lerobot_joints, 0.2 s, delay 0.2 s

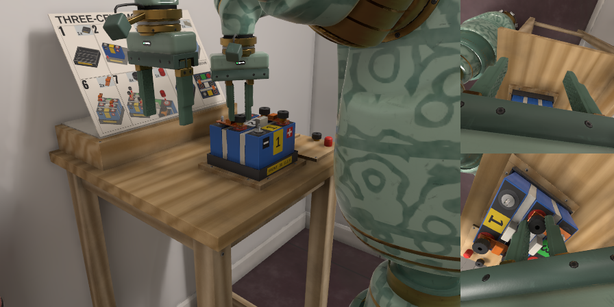R joints 98 5 -95 100 -121 103 104, 381 48 131, 0 -1 -100, 66 75 -1, 23. L joints 130 61 -121 133 130 -95 5, 355 255 184, -1 0 -100, 100 0 -1, 80. Torso joints 338. Base. Camera -107 615 336, 63 -69 -36, -74 -67 -2
{"right_j1.pos": 98.3, "right_j2.pos": 4.9, "right_j3.pos": -94.8, "right_j4.pos": 99.8, "right_j5.pos": -121.5, "right_j6.pos": 103.3, "right_j7.pos": 104.1, "right_grip.pos": 21, "left_j1.pos": 130.2, "left_j2.pos": 61.2, "left_j3.pos": -120.5, "left_j4.pos": 132.6, "left_j5.pos": 130.2, "left_j6.pos": -95.2, "left_j7.pos": 4.6, "left_grip.pos": 73, "t1.pos": 338.2, "forward.pos": 0.0, "left.pos": 0.0, "turn_left.pos": 0.0}

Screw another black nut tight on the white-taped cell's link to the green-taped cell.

{"right_j1.pos": 96.2, "right_j2.pos": 5.0, "right_j3.pos": -92.6, "right_j4.pos": 99.7, "right_j5.pos": -124.7, "right_j6.pos": 106.5, "right_j7.pos": 125.9, "right_grip.pos": 35, "left_j1.pos": 130.2, "left_j2.pos": 61.2, "left_j3.pos": -120.5, "left_j4.pos": 132.6, "left_j5.pos": 130.2, "left_j6.pos": -95.2, "left_j7.pos": 4.6, "left_grip.pos": 73, "t1.pos": 338.3, "forward.pos": 0.0, "left.pos": -0.1, "turn_left.pos": 0.0}
